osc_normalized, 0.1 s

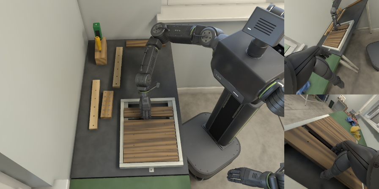R 424 -209 819, -6 3 -100, 49 87 -1, 70, tips 13 -2 104, 17 81 106, 3 80 105, -11 81 102, -23 79 90. L 331 342 1018, 0 0 -100, -50 87 0, 81, tips 13 10 103, 18 -89 104, 3 -90 105, -11 -90 102, -24 -88 86. Base. Camera 792 322 1993, -28 -46 -84, -85 53 0

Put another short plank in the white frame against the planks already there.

[-0.001, 0.000, 0.020, 0.092, -0.041, 0.000, -0.78, 0.000, 0.000, 0.000, 0.000, 0.000, 0.000, 0.000, 0.000, 0.000, 0.000, 0.000, 0.000, 0.000, 0.000, 0.000, 0.000, 0.000, 0.000, 0.000, 0.000, 0.000, -1.00, 0.000, 0.000, 0.000, 0.000, 0.000, 0.000, 0.000, 0.000, 0.000, 0.000, 0.000, 0.000, 0.000, 0.000, 0.000, 0.000, 0.000, 0.000]
